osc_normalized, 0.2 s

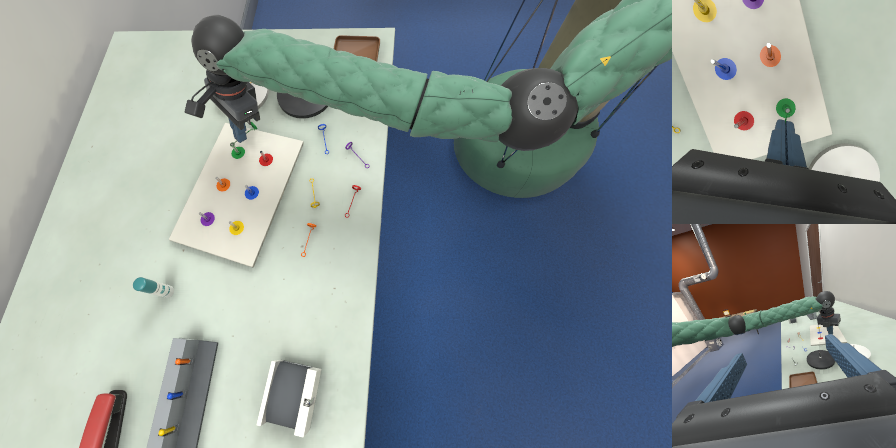R 526 -329 301, 60 80 -7, 80 -60 1, 110. L 1007 -85 56, 25 5 -97, 21 -98 0, 0. Camera 978 432 692, -7 -34 -94, -86 50 -12

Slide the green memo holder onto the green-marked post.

[0.000, 0.000, 0.000, 0.000, 0.000, 0.000, -1.00, 0.002, 0.001, -0.007, 0.000, 0.000, 0.000, 1.00]
